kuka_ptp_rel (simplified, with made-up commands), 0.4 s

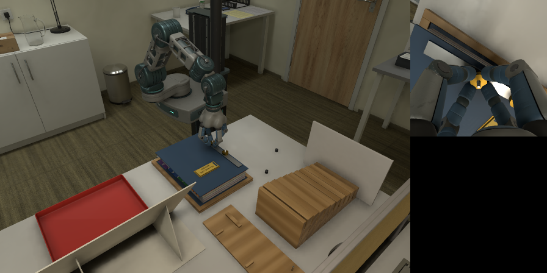R joints -7 -83 28 97 0 55 18, 222 431 840, 0 0 -100, 30 95 0, 18, tips 0 -18 157, 19 0 156, 0 19 157, -19 0 157. Torso joints 507. Base. Camera 929 1134 1597, -55 -59 -59, -72 69 -1

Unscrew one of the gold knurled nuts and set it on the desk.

PTP_REL {A1 0.01, A2 0.14, A3 -0.27, A4 0.36, A5 -0.26, A6 -0.26, A7 -48.09}
GRIP(3.1)
